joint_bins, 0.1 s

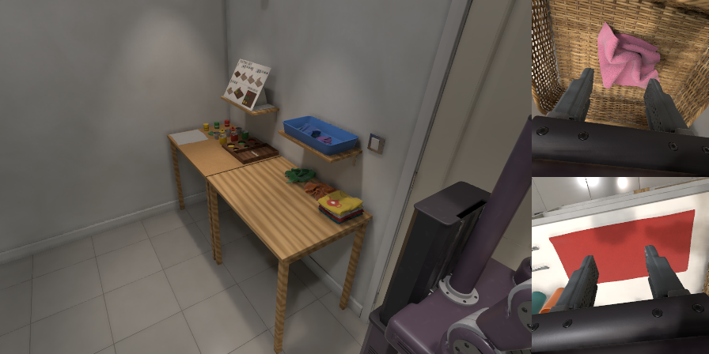R joints 9 14 -10 141 0 35 -10, 328 -231 317, 1 0 -100, 0 100 0, 58. L joints 1 11 21 106 1 34 -1, 438 195 301, 12 0 -99, 0 100 0, 62. Torso joints 767. Base. Camera 92 -703 951, -72 48 -50, 54 84 2

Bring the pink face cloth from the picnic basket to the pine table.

128 128 128 128 128 128 128 157 127 136 130 123 128 123 129 161 128 128 128 128
